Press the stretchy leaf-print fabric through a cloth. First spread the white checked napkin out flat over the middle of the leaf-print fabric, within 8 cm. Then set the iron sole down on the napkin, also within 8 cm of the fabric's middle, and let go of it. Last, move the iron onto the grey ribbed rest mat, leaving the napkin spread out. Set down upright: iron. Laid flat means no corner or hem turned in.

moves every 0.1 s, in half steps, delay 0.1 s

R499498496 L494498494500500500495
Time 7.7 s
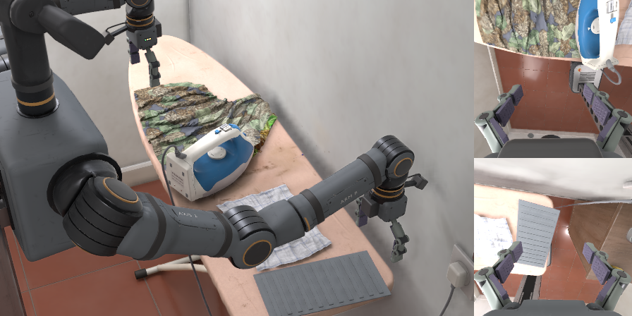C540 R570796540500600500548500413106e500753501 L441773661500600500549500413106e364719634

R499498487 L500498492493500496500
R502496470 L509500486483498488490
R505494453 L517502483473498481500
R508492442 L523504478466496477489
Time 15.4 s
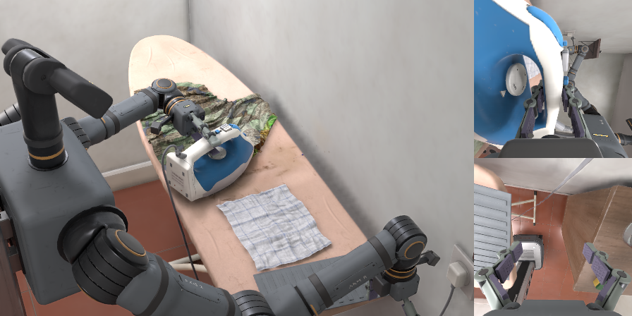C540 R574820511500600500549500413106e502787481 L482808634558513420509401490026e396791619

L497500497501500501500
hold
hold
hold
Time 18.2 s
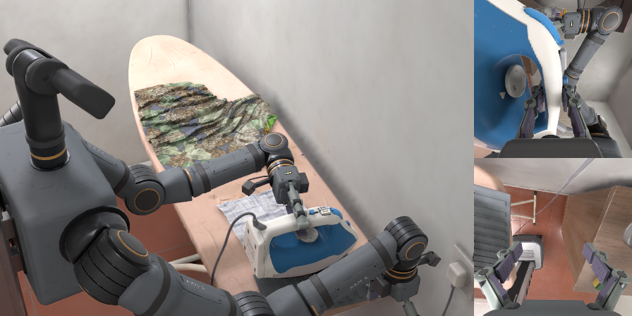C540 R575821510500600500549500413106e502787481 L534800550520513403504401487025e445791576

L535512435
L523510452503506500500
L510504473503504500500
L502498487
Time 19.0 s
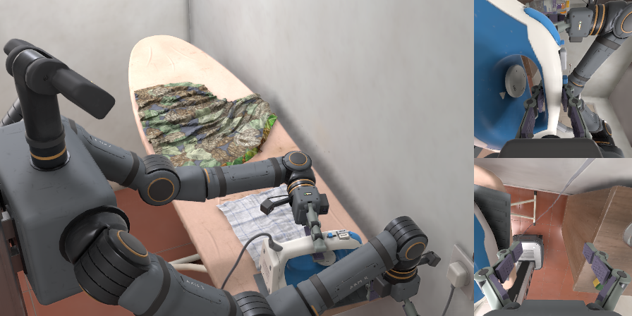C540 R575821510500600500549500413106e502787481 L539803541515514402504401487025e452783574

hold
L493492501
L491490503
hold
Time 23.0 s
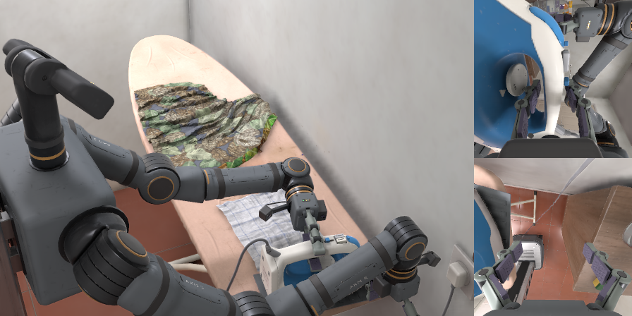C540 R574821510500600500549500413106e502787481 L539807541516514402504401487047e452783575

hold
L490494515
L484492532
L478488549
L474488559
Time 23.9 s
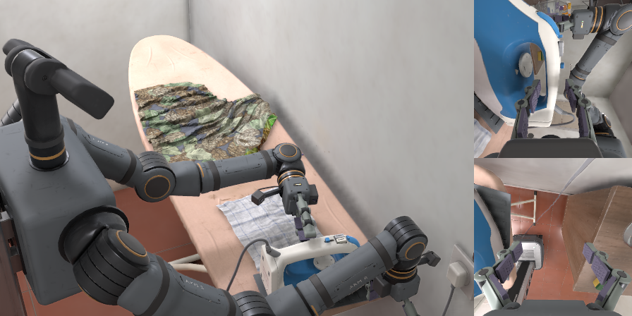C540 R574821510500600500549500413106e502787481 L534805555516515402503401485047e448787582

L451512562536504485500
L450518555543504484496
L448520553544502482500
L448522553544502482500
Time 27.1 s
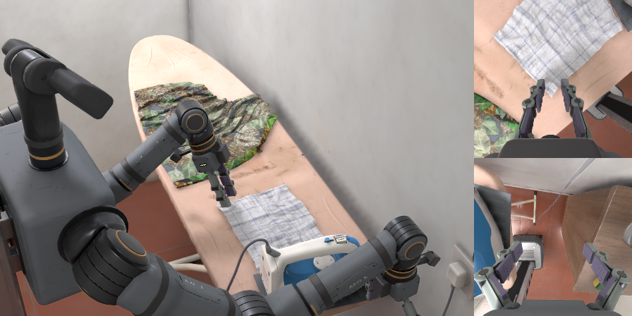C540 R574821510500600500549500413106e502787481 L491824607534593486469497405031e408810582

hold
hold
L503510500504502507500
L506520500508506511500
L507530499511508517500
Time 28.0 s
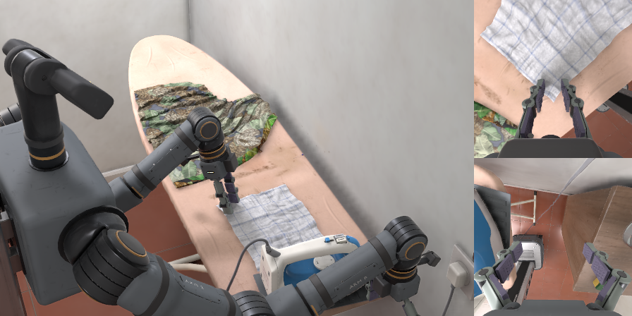C540 R575821510500600500549500413106e502787481 L493830606525596490465500406031e414810576

L497508500501500501500
hold
hold
hold
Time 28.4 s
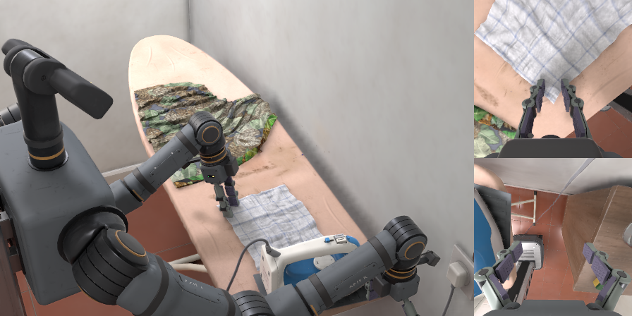C540 R574821510500600500549500413106e502787481 L493832606524597491465500406031e414810575

hold
L497498500500500500490
L497500500500500500490
L497502500500500500490
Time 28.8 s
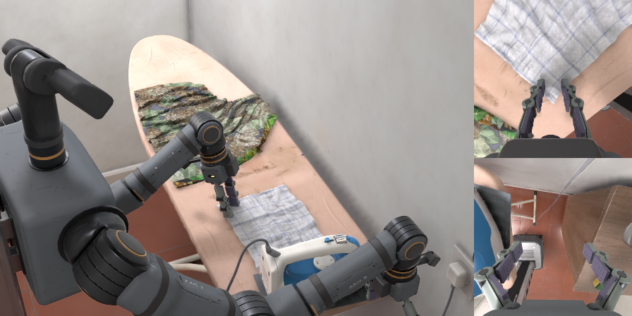C540 R574821510500600500549500413106e502787481 L493832606524597491465500406028e414810575

L499504501501500499490
L497506500500500500490
L497506500500500500491
L497504500500500500494
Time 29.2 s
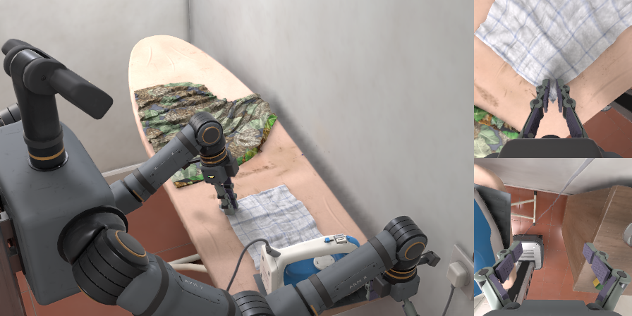C540 R574821510500600500549500413106e502787481 L493832606524597491465500406010e414810575

L499504501500500500495
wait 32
L497504500
hold
hold
L497502500
hold
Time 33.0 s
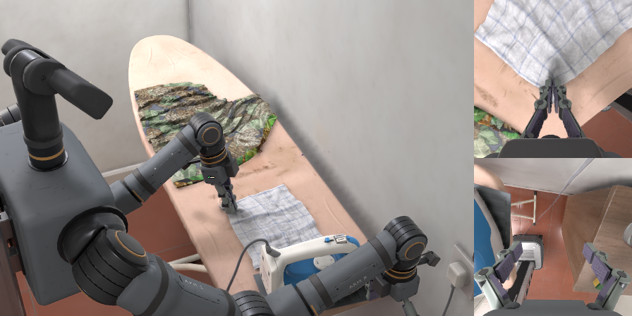C540 R574821510500600500549500413106e502787481 L493833606524597492465501406002e414810575

hold
hold
hold
L497504500
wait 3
L491496508500502500500
L483490520501506499500
L470480532503510497500
L461474543504512496500
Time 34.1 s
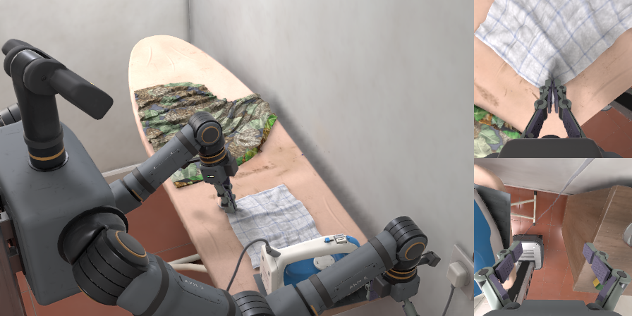C540 R575821510500600500549500413106e502787481 L492832608524597492463501407002e412810578

L454472550504514499500
L447476557506516500500
L440484567507518504500
L433490577508522509500
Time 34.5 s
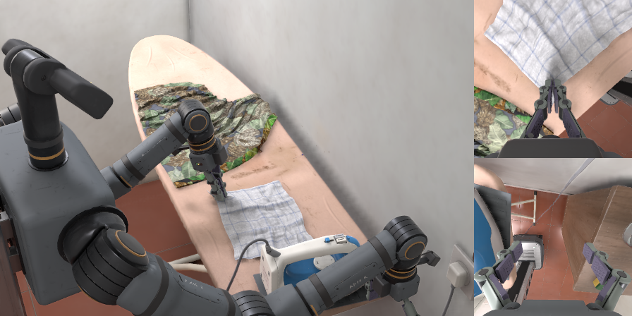C540 R574821510500600500549500413106e502787481 L484828616525597492456504410002e403808591

L432494585510524513500
L434496592511526514500
L442496598517526517500
L449498603521528519500
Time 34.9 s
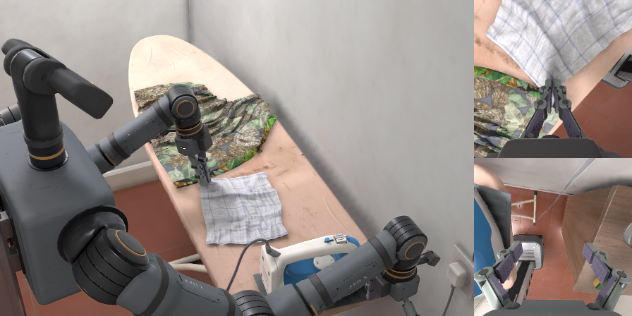C540 R574821511500600500549500413106e502787481 L474827631517598495444506418002e394802606

L458498606522528520500
L465496607524528522500
L470496607525528523500
L477496609525528523500
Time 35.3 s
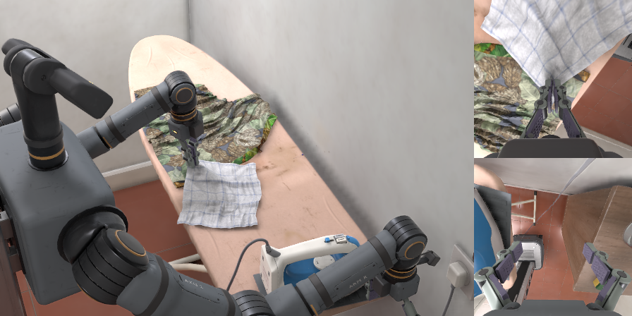C540 R574821511500600500549500413106e502787481 L467827648506600505431508428002e395797612

L483498609527528524500
L490498610527528522500
L494496612528526520500
L499496613527524519500
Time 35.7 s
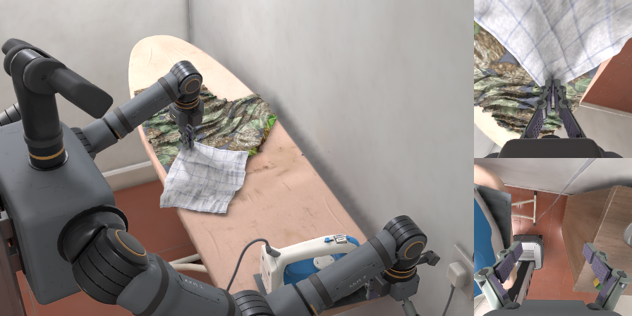C540 R574821511500600500549500413106e502787481 L464827667495598518419507442002e402794615

L504494613527524519500
L507496613525524517500
L511494612527524516500
L513494610528524515500
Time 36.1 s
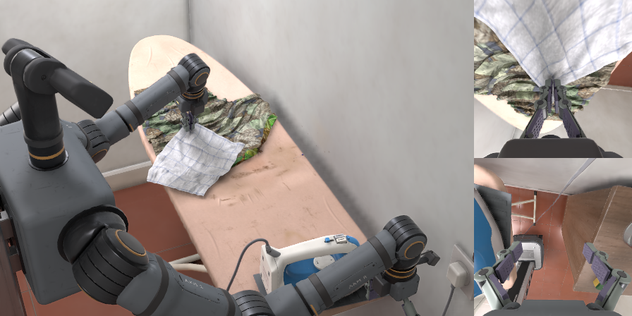C540 R574821511500600500549500413106e502787481 L465827686488594532411505454002e411789617

L514494609528526515500
L514496606527526513500
L513500594524524513500
L512506578521520510500
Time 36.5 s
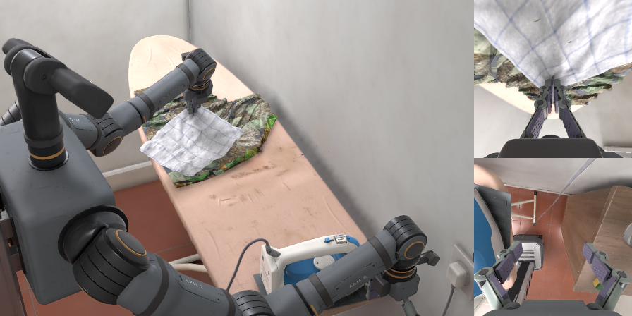C540 R574821511500600500549500413106e502787481 L467827705486588546406503467002e419783620

L511514560520518509500
L508520545515516507500
L507524527513512504500
L505522514507508502518
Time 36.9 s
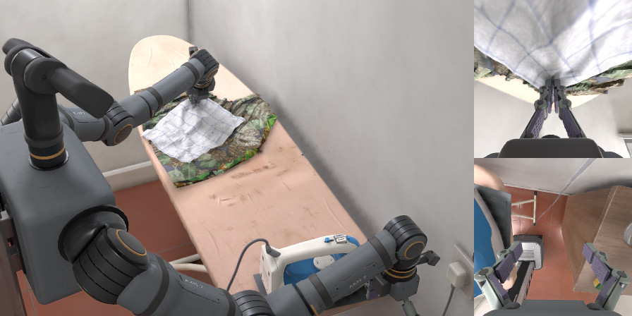C540 R574821511500600500549500413106e502787481 L468829716486582555403500476002e424778621

L506516503
hold
L500500497
hold
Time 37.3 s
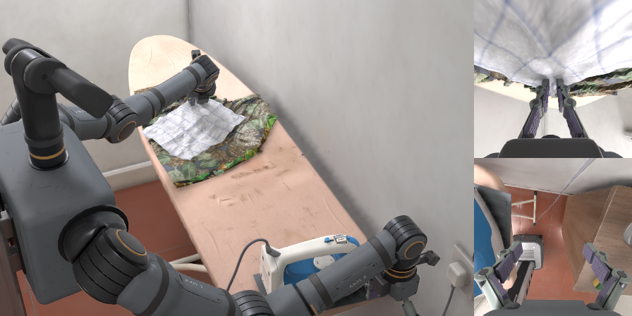C540 R574821511500600500549500413106e502787481 L469832717487581557402500479020e425777621

hold
L497500497500500500520
hold
hold
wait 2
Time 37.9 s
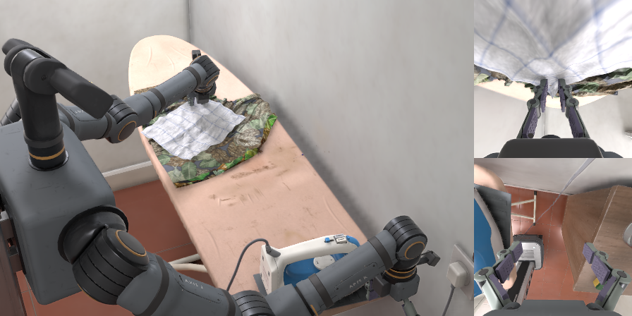C540 R574821510500600500549500413106e502787481 L469832717487581558402500479020e425777621

hold
hold
hold
L499500496500500500514
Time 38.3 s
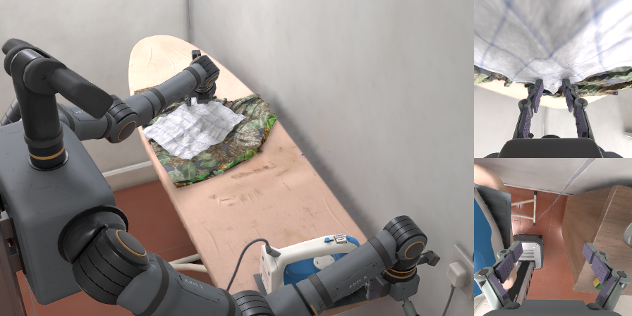C540 R574821511500600500549500413106e502787481 L469832717487581558402500479039e425777621

hold
hold
L497498497
hold
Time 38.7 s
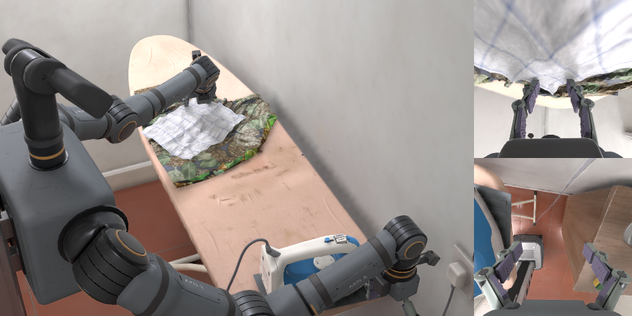C540 R574821511500600500549500413106e502787481 L469832717487581558402500479053e425777621

hold
L496476496500498497500
L497452494501498496500
L500418489502498493500
L506398477500496492500
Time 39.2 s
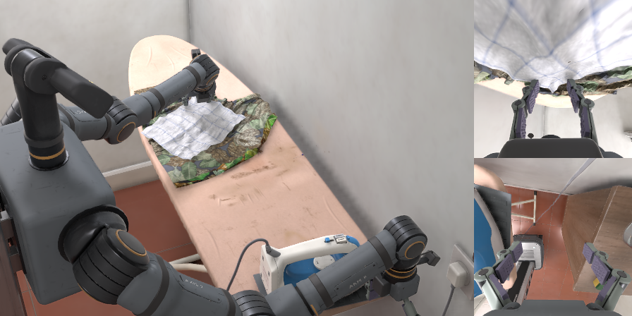C540 R574821511500600500549500413106e502787481 L469828717488581558402501478054e422779621

L513406456492488491500
L522428437480478491500
L531460414472470491500
L538478401468466490500
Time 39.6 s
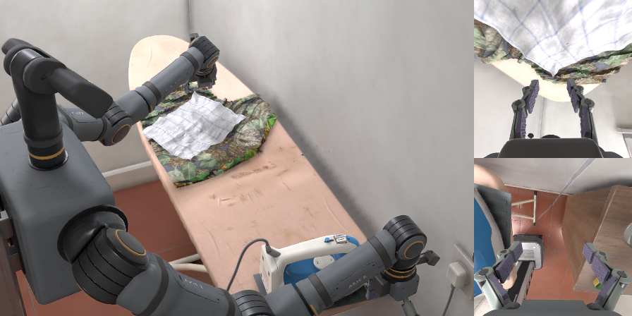C540 R574820511500600500549500413106e502787481 L471815710488584552405505471054e423778621

L541488393468466487500
L541492390466468483500
L540494392466468480500
L540494394465470478500
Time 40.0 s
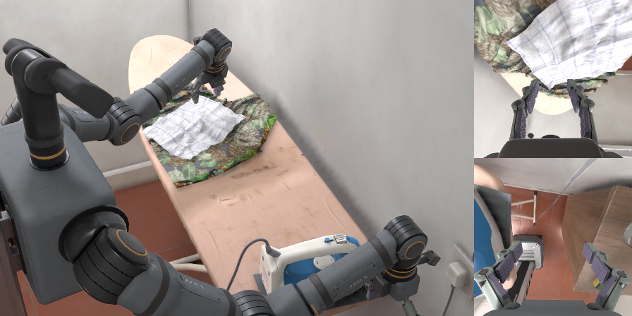C540 R574821511500600500549500413106e502787481 L478813693488593534412506453054e427778619

L538494399466470477500
L538494401466472474497
L537496406466474474500
L537494409466474471500
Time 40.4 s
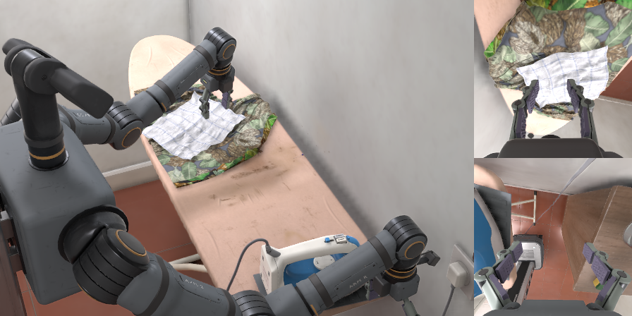C540 R574821511500600500549500413106e502787481 L485812677497599515422507438052e427781617

L535494410466476471500
L535494413465476470500
L534494411462478473500
L535494413459478475500
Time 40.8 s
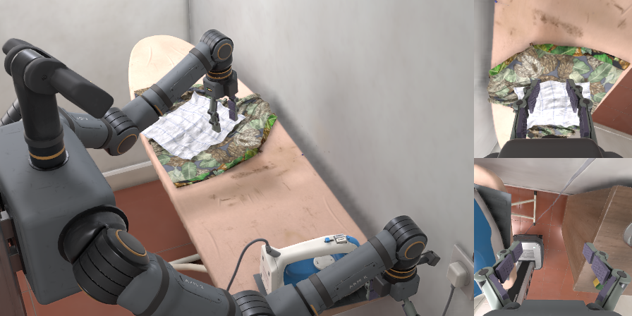C540 R574821511500600500549500413106e502787481 L491812663512599498432506427051e424784616

L535492410458480480500
L535494410456480484500
L537492409453482487500
L537492409453482490500
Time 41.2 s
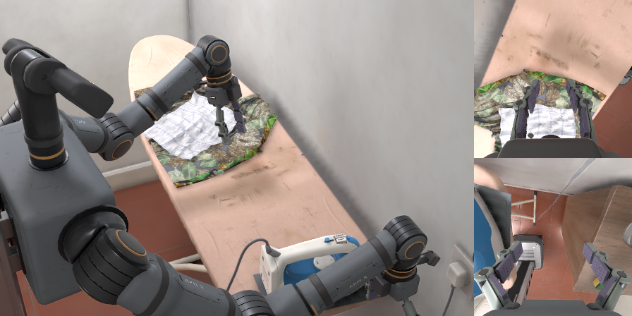C540 R574821511500600500549500413106e502787481 L496811648524594478442496419051e422787615

L535492407452482494500
L534492409452484497500
L535492407450486501500
L535492407450486504500
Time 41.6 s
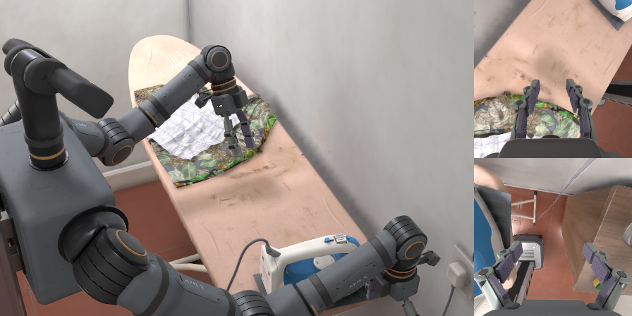C540 R574821511500600500549500413106e502787481 L502810634530585457449476417051e423789612

L535492407452488508500
L535490407453490509500
L535490404453492512500
L535490404455492514500
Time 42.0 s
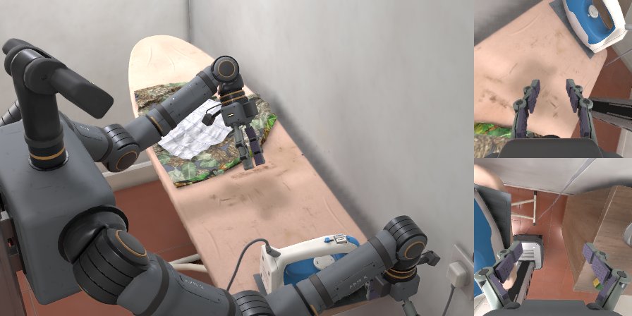C540 R574821511500600500549500413106e502787481 L509809618530572437456452424051e428790607

L535490401455492516500
L535490401454494519500
L535490399457496522500
L537490397457498525500
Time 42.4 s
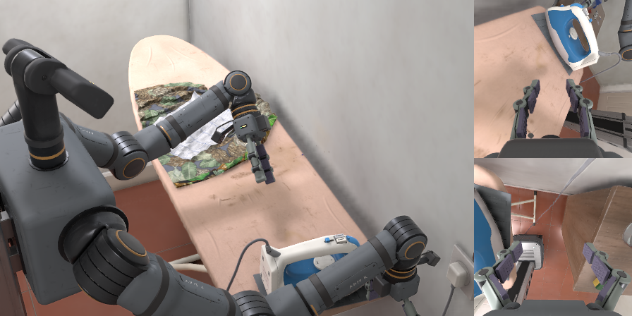C540 R574821510500600500549500413106e502787481 L515808602527556422465430438051e434790601

L538490396457498525497
L540490392457498525500
L542490389459496524500
L544490385459494524500
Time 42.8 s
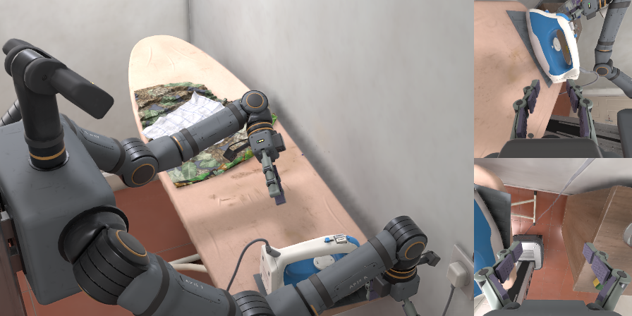C540 R574821510500600500549500413106e502787481 L522807585521539410477413457048e440789594

L544490382460490522500
L543488383462488521500
L537490400467490518500
L526492424473492515500
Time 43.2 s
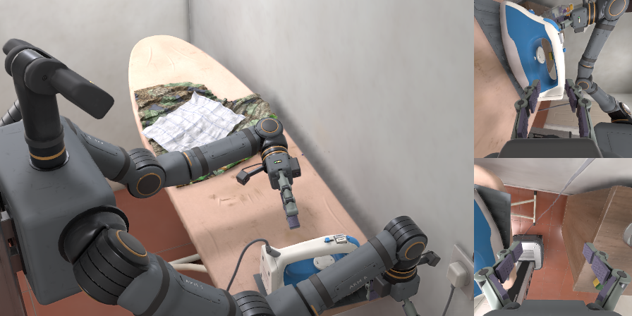C540 R574821510500600500549500413106e502787481 L530805566521520404491403477048e444791584

L516496456
hold
L499496496499498501500
hold
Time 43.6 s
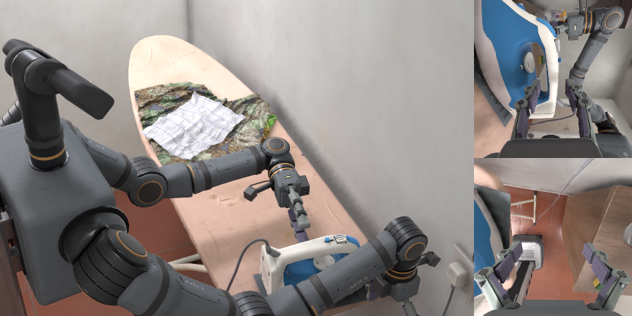C540 R574821510500600500549500413106e502787481 L533805558523512403497401486048e444791581

hold
hold
L509500492500506506500
L519500482500512514500
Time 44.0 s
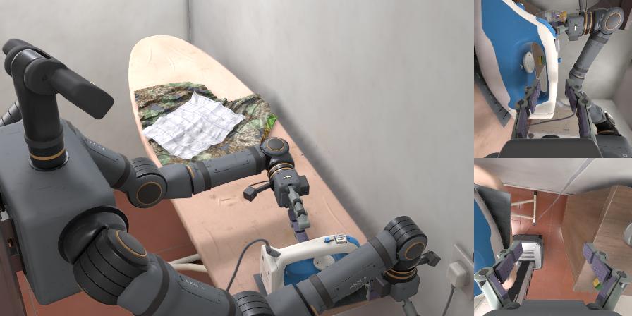C540 R574821510500600500549500413106e502787481 L533805558523513404497401486048e445790581

L525502462500514514500
L522504448501510510500
L515506438
L509504435
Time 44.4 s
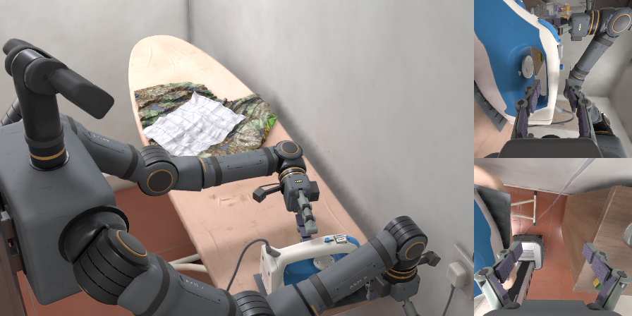C540 R575821510500600500549500413106e502787481 L537806552516514402503401487048e452782581

L505504439
L503504449
L502502467
L499500484
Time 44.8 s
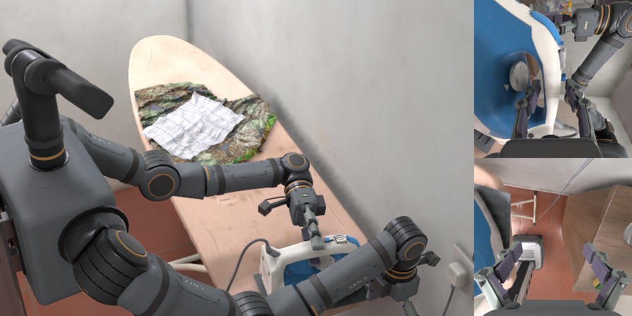C540 R574821510500600500549500413106e502787481 L539807542515514402503401486048e453783576

hold
L494498500500500500460
L494496500500500500460
L494496500500500500460
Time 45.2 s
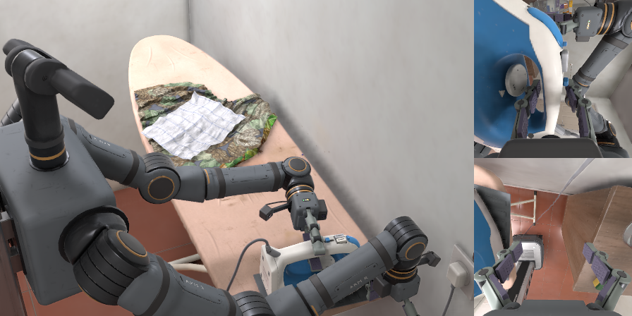C540 R574821510500600500549500413106e502787481 L539807541515514402504401486048e453783575

hold
L494496500500500500460
L496496501500500500470
hold
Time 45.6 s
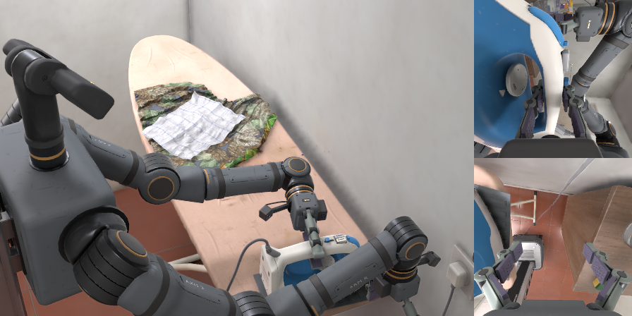C540 R575821510500600500549500413106e502787481 L539807541515514402504401486026e452783575

hold
hold
hold
L496480501
L496464501
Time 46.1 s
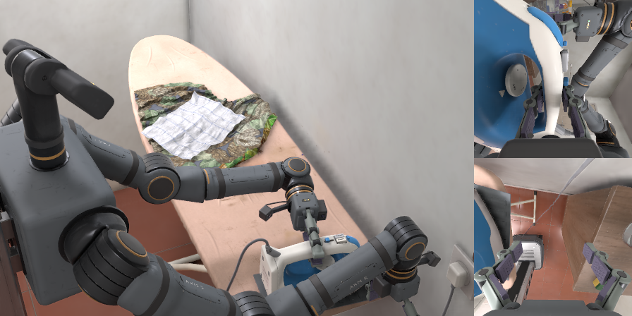C540 R574821510500600500549500413106e502787481 L539807541516514402503401487025e452783575

L491442508500498500500
L486432520499496499500
L470442549499488499500
L457460581499482499500
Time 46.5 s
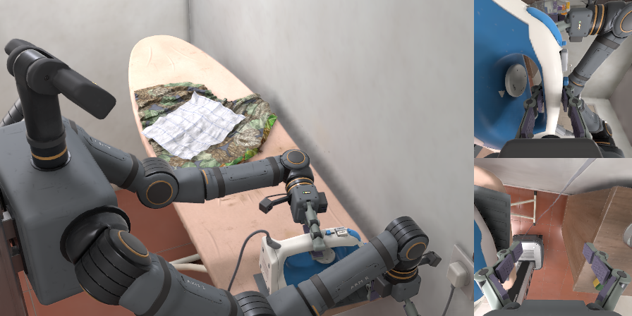C540 R575821510500600500549500413106e502787481 L538800543517514403504401486025e449787574

L446478611500476500500
L440488625499472499500
L439492632499470499500
L439494632499470499500
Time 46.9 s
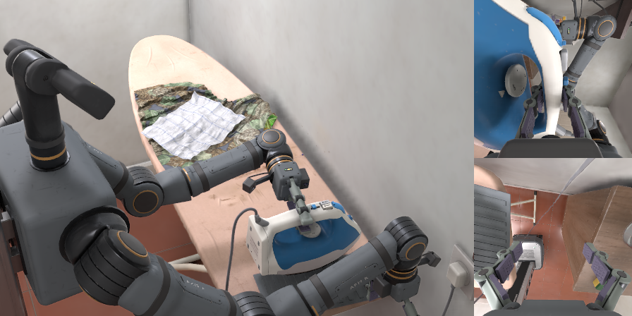C540 R575821510500600500549500413106e502787481 L531797560531514406506401487025e437797580

L437494634500470500500
L437496634500470500500
L437496634500470500500
L439494635500470497500
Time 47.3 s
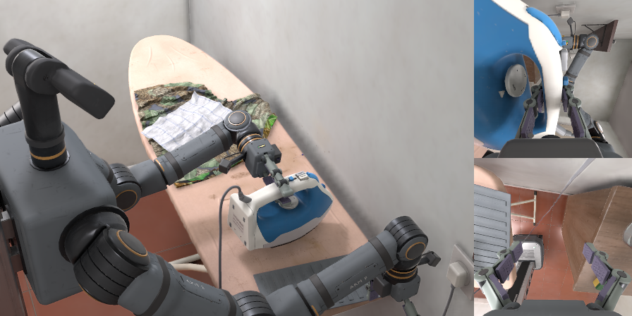C540 R575821510500600500549500413106e502787480 L521797582547514413509401488025e422802592

L439494635500468497500
L439494635501468499500
L439494635500468500500
L440494636500468500500
